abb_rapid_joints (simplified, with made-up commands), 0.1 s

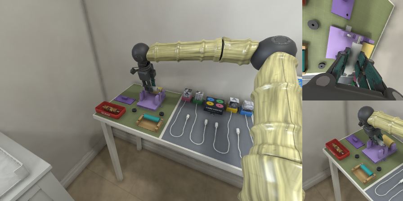R joints 127 50 61 106 90 88 11, 763 -327 129, 24 -30 -92, 58 -72 38, 25. Torso joints 450. Base. Head -25 34. Camera 131 -38 497, 75 -35 -56, -42 -91 0
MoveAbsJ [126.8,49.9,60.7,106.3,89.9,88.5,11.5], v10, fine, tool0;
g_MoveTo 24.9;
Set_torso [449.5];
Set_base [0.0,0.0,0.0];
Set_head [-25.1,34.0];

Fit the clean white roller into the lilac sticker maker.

MoveAbsJ [125.6,50.2,60.7,105.4,91.1,87.3,10.2], v150, fine, tool0;
g_MoveTo 0.0;
Set_base [0.1,0.0,0.0];
Set_head [-25.0,34.0];
